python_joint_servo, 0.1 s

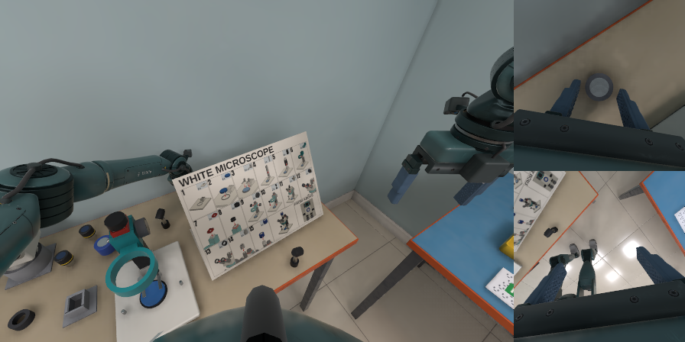R joints 85 69 -66 120 -82 107 -128, 369 -297 330, 0 1 -100, 0 -100 -1, 110. L joints 74 26 -107 50 -91 43 13, 643 238 34, 33 -8 -94, -25 -97 0, 58. Torso joints 455. Base. Camera 113 2 610, 75 2 -66, 2 -100 0
right.servo_j([1.475, 1.205, -1.148, 2.102, -1.425, 1.868, -2.230])
right.gripper.move(0.110)
left.servo_j([1.293, 0.458, -1.863, 0.871, -1.590, 0.757, 0.234])
left.gripper.move(0.058)
torso.move(0.455)
base.move(0.000, 0.000, 0.000)

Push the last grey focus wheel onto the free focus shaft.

left.servo_j([1.255, 0.410, -1.845, 0.776, -1.565, 0.745, 0.176])
left.gripper.move(0.056)
